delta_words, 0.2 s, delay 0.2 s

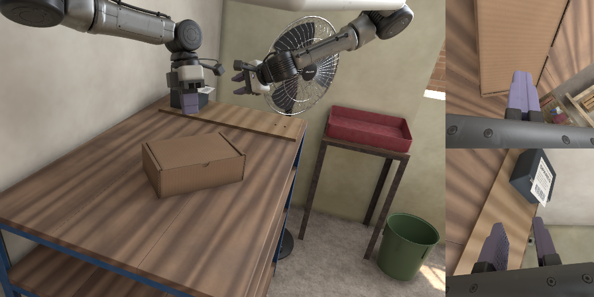R 78 327 1052, -64 54 54, -20 -80 57, 33. L -58 313 780, 16 94 -31, 42 -34 -84, 0. Base. Camera 1329, 4 47 88, 100 -8 0

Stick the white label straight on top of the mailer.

R left 12 away 100 tipaway 9 ccw 14 tipright 9 L right 0 B500500500
